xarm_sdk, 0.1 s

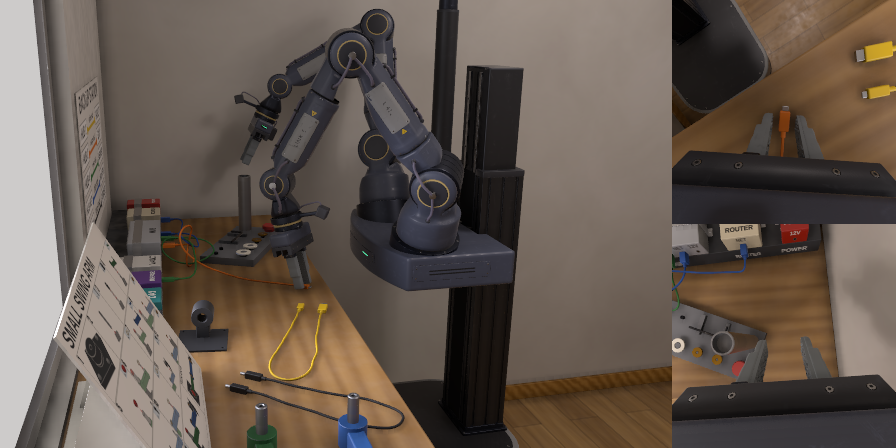R 416 -340 199, 44 -1 -90, -2 -100 0, 40. L 359 183 17, -21 15 -97, 60 80 0, 27. Base. Camera 646 1603 548, -24 -93 -27, -97 24 1
right.set_servo_cartesian([416.0, -340.4, 199.1, -179.8, -25.8, -1.4])
right.set_gripper_position(309)
left.set_servo_cartesian([359.3, 182.7, 16.7, -179.8, -15.1, 143.2])
left.set_gripper_position(209)
base.move(0.0, 0.0, 0.0)

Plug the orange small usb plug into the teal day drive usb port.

right.set_servo_cartesian([416.2, -340.3, 199.5, -179.8, -25.8, -1.4])
left.set_servo_cartesian([358.4, 183.2, 13.1, -179.8, -15.1, 143.3])
base.move(0.1, 0.0, 0.0)
